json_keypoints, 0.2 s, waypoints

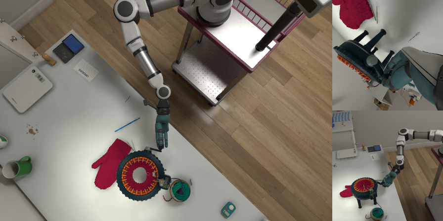R 941 183 141, 62 69 37, 33 20 -92, 14, tips 15 34 124, 21 62 125, 4 63 125, -12 58 122. Camera 937 216 1047, -13 -13 -98, -70 71 0
{"arm": {"points": [866.4, 100.3, 96.0, 935.1, 179.9, 156.4, 946.4, 186.7, 124.9], "thumb": [14.9, 33.6, 123.6], "index": [20.6, 62.4, 125.2], "middle": [4.3, 63.1, 125.0], "ring": [-12.4, 58.0, 121.8]}}

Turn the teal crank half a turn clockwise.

{"arm": {"points": [864.4, 104.6, 98.1, 939.7, 177.0, 157.8, 945.0, 183.7, 139.7], "thumb": [16.6, 47.6, 119.2], "index": [20.2, 53.4, 122.6], "middle": [4.6, 57.9, 122.9]}}
